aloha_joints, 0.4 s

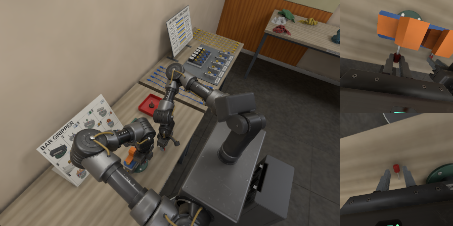R joints 90 21 -121 128 -64 -18 11, 361 -171 840, 0 0 -100, -3 100 0, 34. L joints 103 -2 -110 117 -66 3 29, 379 11 936, 0 0 -100, 3 -100 0, 17. Torso joints 755. Base. Camera 103 384 1886, 27 -59 -76, -86 -50 9
[1.791, -0.032, -1.915, 2.035, -1.160, 0.046, 0.501, 0.15, 1.576, 0.363, -2.115, 2.235, -1.121, -0.319, 0.197, 0.31, 0.755, 0.000, 0.000, 0.000]

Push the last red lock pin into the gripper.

[1.791, -0.024, -1.919, 2.012, -1.159, 0.053, 0.471, 0.09, 1.558, 0.363, -2.120, 2.218, -1.116, -0.333, 0.182, 0.31, 0.755, 0.000, 0.000, 0.000]
